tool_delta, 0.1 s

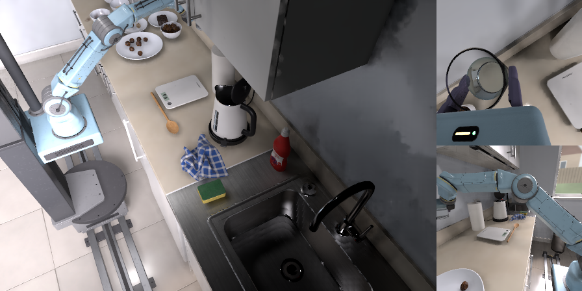R -72 895 1457, 70 71 7, 9 1 -100, 68. Base. Camera 2025, 0 78 62, 100 -1 0

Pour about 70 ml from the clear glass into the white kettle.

R513500485500500500490
